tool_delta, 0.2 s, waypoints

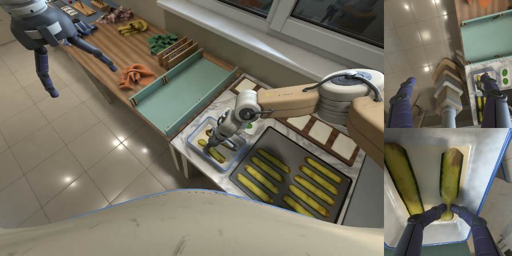R 72 633 268, -26 96 6, -63 -12 -77, 3, tips 0 -10 145, 0 10 146. L -270 267 294, 0 100 0, 79 0 61, 126, tips 0 75 146, 0 -74 147. Base. Head 0 60. Camera 663, 0 87 49, 100 0 0

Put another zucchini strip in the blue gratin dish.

R501499502500500500497t500498500i500500499 L500500500 E500499
